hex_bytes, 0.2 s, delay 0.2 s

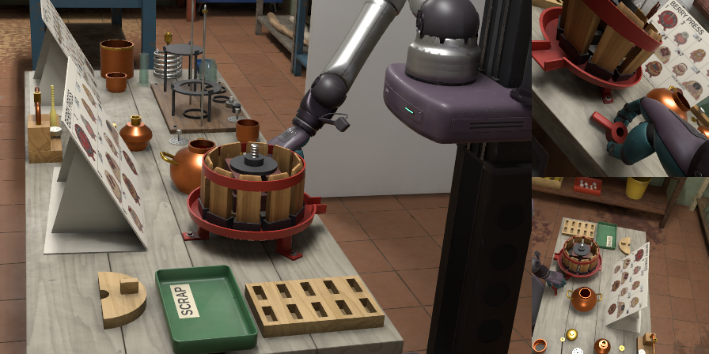R 78 780 1783, 0 100 0, -87 0 -49, 35, tips 18 20 125, 25 70 126, 5 70 125, -10 43 56, -22 42 51. Base. Camera 799, 2 39 92, 100 -6 0

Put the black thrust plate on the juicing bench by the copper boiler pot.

81981663A8018038777767FD8237FE8008008008008008008027F68408097EE81C800800800
